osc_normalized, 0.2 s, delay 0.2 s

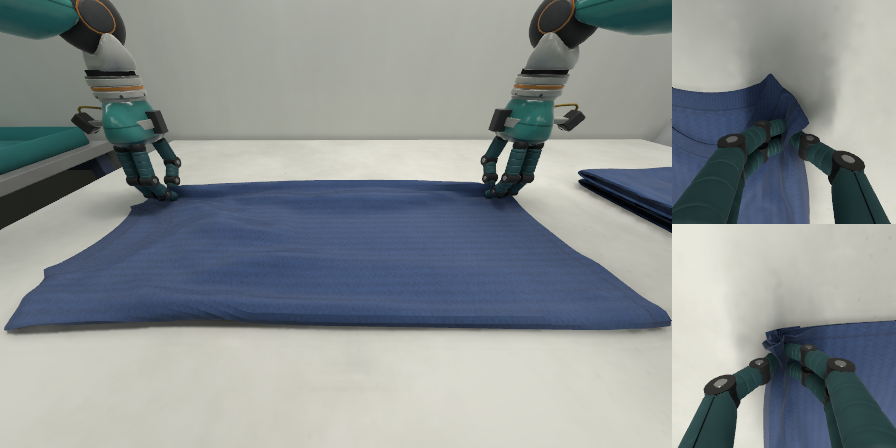R 570 -290 824, -3 -1 -100, -100 -1 3, 2, tips 0 -12 145, 12 7 146, -12 8 146. L 562 305 823, -2 0 -100, 100 0 -2, 1, tips 0 13 146, 12 -4 147, -12 -6 145. Base. Head 0 36. Camera 194 0 1018, 81 0 -59, 0 -100 0

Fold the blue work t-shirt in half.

[-0.068, -0.004, 0.101, -0.001, 0.012, 0.000, 1.00, 0.000, 0.000, 0.000, 0.000, 0.000, 0.000, 0.000, 0.000, 0.000, -0.062, 0.004, 0.106, 0.001, 0.010, 0.014, 1.00, 0.000, 0.000, 0.000, 0.000, 0.000, 0.000, 0.000, 0.000, 0.000, 0.000, 0.000, 0.000, 0.000, 0.000]
